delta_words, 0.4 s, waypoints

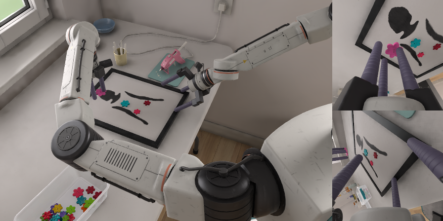R 36 814 833, -71 68 19, 55 37 75, 115. L -265 774 805, 1 100 -1, 90 -1 44, 40. Camera 864, 0 74 68, 100 0 0

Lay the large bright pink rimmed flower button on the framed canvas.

R down 5 tipaway 0 open 1 L down 48 away 60 tipaway 1 tipleft 1 close 7
